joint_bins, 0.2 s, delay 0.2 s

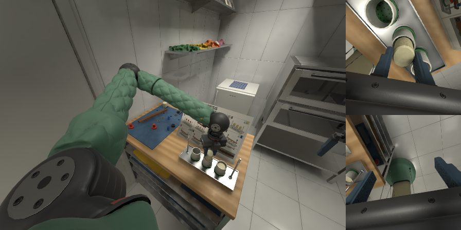R joints 92 53 -81 118 -84 99 -114, 670 -215 1200, 0 0 -100, 0 -100 0, 110. L joints 102 51 -114 134 -95 74 128, 550 176 1024, 0 0 -100, 72 -69 0, 38. Torso joints 764. Base. Head 42 34. Camera 129 59 1541, 61 55 -57, 67 -74 -1

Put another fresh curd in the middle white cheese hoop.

128 128 128 128 128 128 128 255 124 127 127 127 123 126 129 86 128 128 128 128 128 128
